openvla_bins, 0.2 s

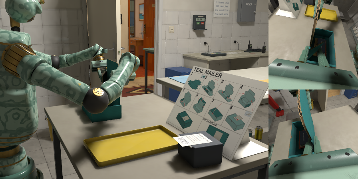R -80 -22 1359, -28 45 85, 92 -13 37, 7. L -159 -58 1515, 31 80 -51, -92 13 -36, 31. Base. Camera 478, 0 -97 -25

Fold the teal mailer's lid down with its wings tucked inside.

117 132 124 141 135 99 17 121 134 119 140 136 99 52 128 128 128
